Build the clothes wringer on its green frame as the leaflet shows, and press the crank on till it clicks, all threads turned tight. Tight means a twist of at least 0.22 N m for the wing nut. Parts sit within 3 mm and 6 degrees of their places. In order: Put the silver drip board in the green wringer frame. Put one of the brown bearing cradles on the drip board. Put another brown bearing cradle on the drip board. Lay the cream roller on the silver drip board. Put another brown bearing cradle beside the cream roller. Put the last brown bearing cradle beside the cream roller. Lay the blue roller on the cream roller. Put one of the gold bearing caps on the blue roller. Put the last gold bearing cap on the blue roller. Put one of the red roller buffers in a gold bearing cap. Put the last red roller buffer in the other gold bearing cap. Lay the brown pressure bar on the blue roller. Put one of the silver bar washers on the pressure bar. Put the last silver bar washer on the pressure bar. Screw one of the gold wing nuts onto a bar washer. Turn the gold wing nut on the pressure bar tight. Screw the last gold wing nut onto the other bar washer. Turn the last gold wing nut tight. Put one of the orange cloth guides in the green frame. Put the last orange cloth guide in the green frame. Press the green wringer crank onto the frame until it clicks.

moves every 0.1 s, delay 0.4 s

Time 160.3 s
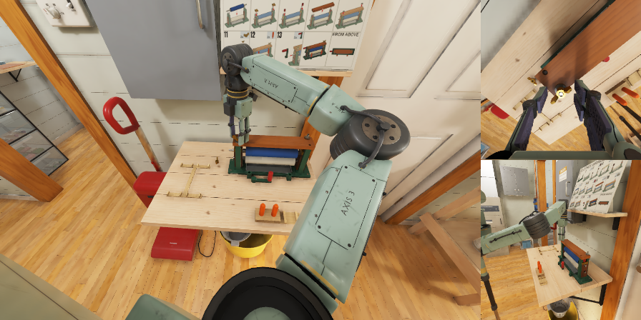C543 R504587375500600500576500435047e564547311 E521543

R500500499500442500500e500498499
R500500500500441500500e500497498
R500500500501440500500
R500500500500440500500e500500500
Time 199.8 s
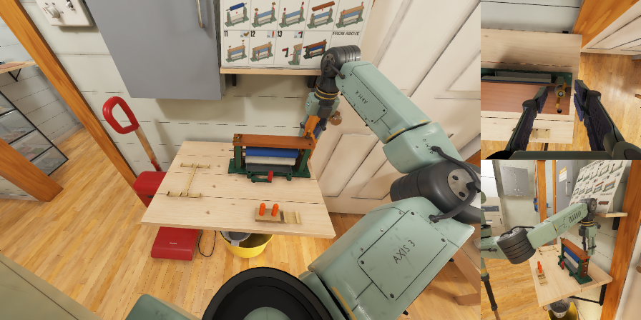C543 R572587380501599513600499497047e588557288 E521543

R500500500499444492500
R500500500500445493500
R500500500500445493500e500497500
R500500500499445492500e499491497
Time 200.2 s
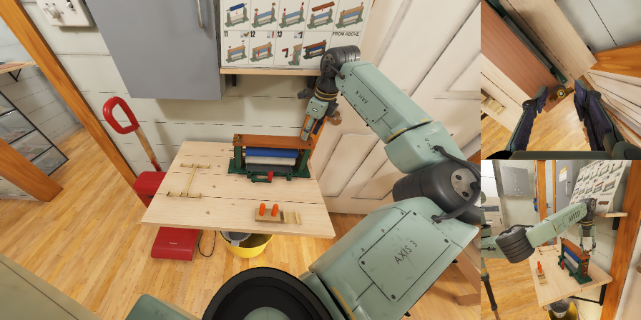C543 R572587380502599514564488576047e587556287 E521543

R500500500499458494500
R500500500500479497500
R500501500500494499500
R500500500
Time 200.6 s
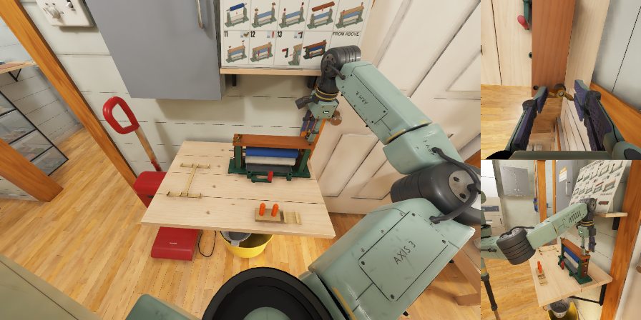C543 R572587380501599514487486598047e588557287 E521543

hold
R500500500500500500465
hold
hold
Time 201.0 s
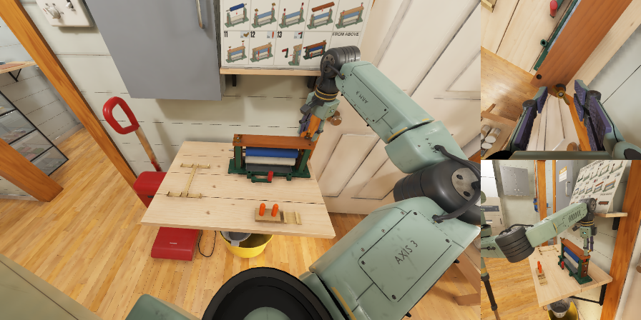C543 R572587380501599514450489586047e587555287 E521543

hold
hold
hold
hold
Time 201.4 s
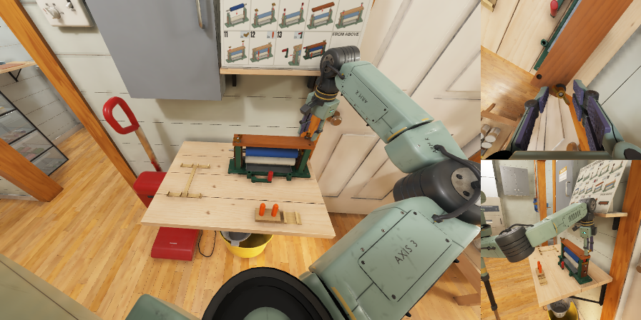C543 R572587380501599514450489586040e587555287 E521543

hold
R500499501501513502500
R500499501501535505500
R500499501501552507500
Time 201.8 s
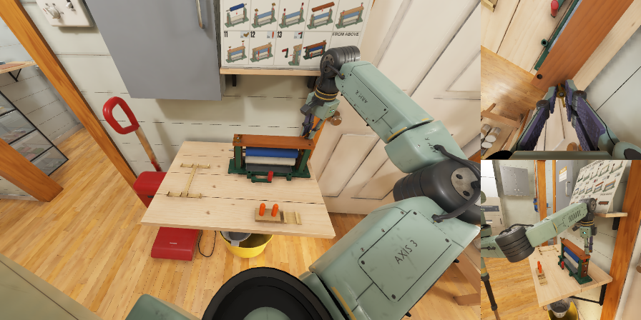C543 R572587379501599514450489586015e587555287 E521543

R500500501501557508500
R500500501501558508500
R500500501502560509500
R500500501502560508500
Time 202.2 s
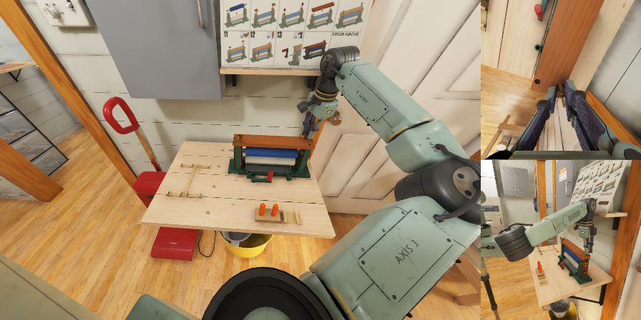C543 R572587379502599513481487597015e587555287 E521543

R500500501501559508500
R500500501501557508500
R501500501501557508500
R501500500501559508500
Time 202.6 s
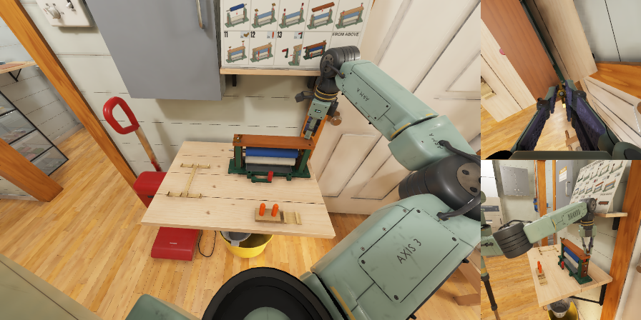C543 R572587379501599514561488578015e587552286 E521543

R501500500501558508500
R500500500501557508500
R500500500501559508500
R500500500500557508500e497493499
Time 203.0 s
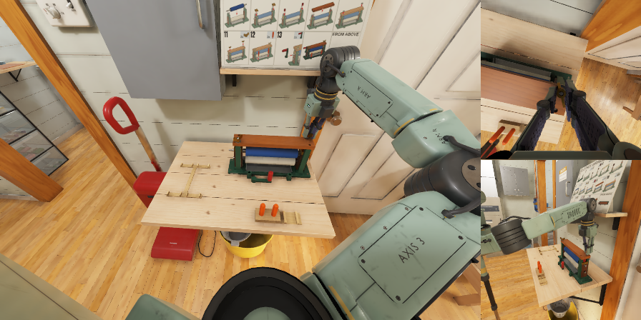C543 R572587380501599513600498506015e586549285 E521543

R500500500500557508500e500503502
R500500500501558508500
R500500500501558508500
R500500500501558508500e501502500
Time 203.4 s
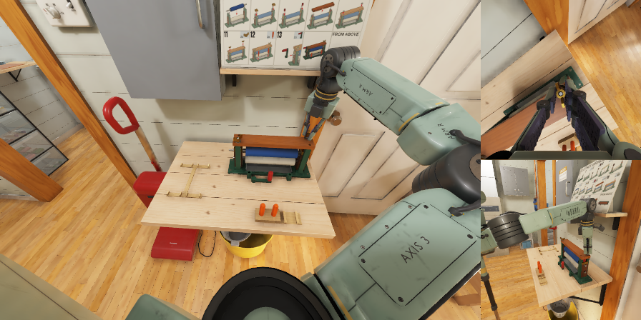C543 R572587380501599514570509429015e585545284 E521543

R500500500501559509500e502505502
R500499500501557509500
R500499500501558508500
R500499500500545506500
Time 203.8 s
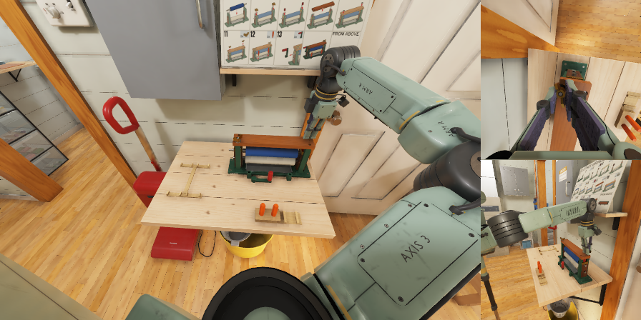C543 R572587380501599514493514401015e585544284 E521543

R500499500500523503500
hold
hold
hold
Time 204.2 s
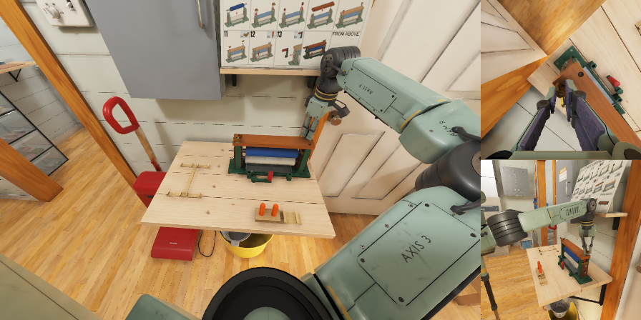C543 R572587380502599514421510439015e585543283 E521543

hold
hold
R500498500
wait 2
R500498500500476497533
R500498500500452494500
R500500500500441492500e505513503
R500501500500442492500
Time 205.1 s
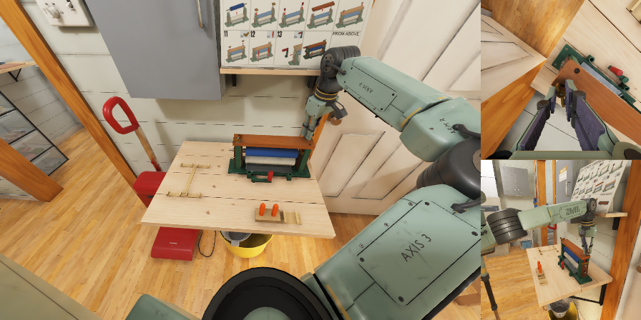C543 R572587380501599513415508448015e584542283 E521543

R500501500499442492500
R500500499499442491500
R499500500500440491500
R500500500500441491500
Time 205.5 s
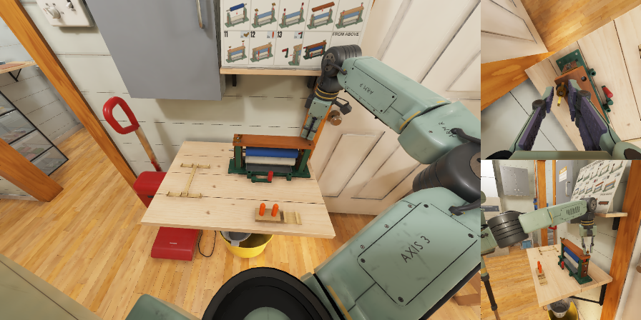C543 R572586380501599514456513411030e585545284 E521543

R500500500499440492500
R500500500499440492500
R500501500499442492500
R500500500500441491500
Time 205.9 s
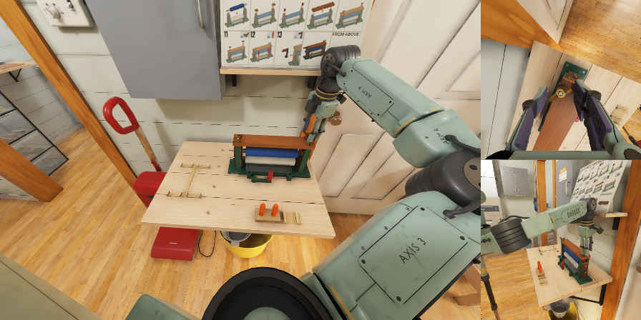C543 R572586380501599514539512409048e586549285 E521543

R500500500500442492500
R500500500499442492500
R500500500499441491500
R500500500500441491500
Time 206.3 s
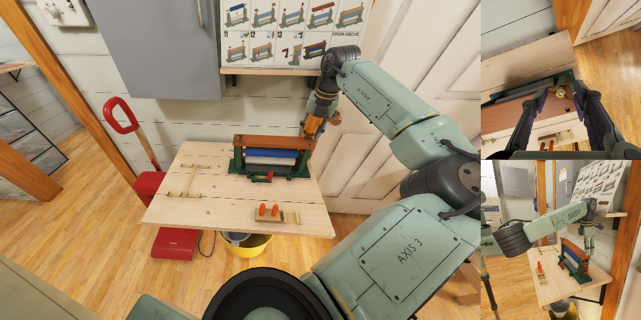C543 R572587380501599514592504461048e587552286 E521543

R500500500499441492500e501509503
R500500500499442492500
R500501500499441492500
R500500500499440492500
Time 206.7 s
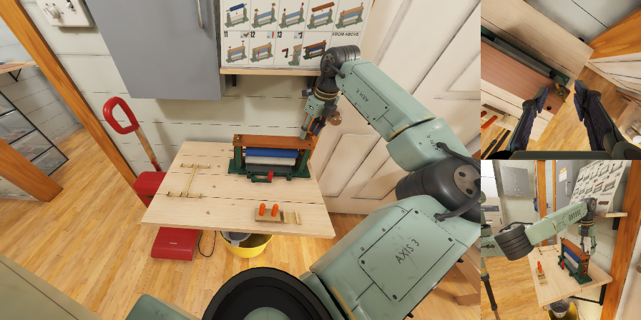C543 R572587380502599514585491553048e587554287 E521543

R500500500499441492500e499492496
R500500500500441491500
R500499500500442491500
R500500500499442492500
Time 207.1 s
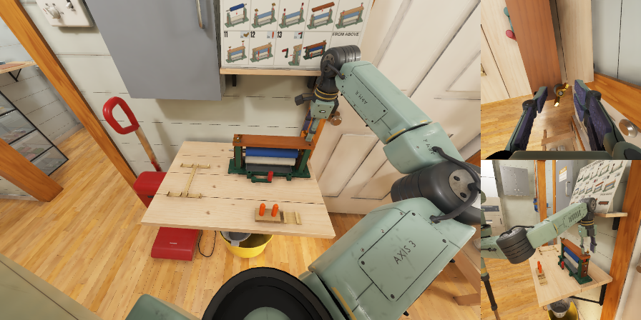C543 R572587379501599514513486598048e588557287 E521543

R500501500499441492500
R500500500500445492500
R500500500500465495500
R500500500
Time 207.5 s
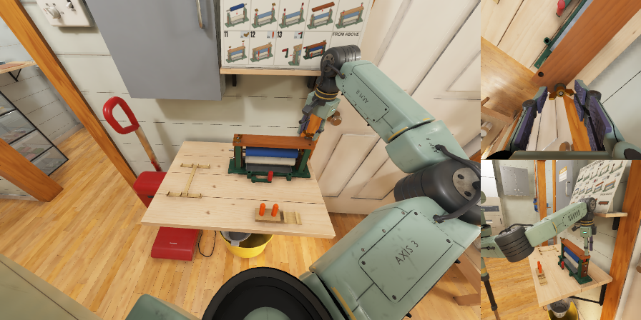C543 R572586380502599514433490574048e588555287 E521543

hold
R500500500500500500500
R500500500
hold
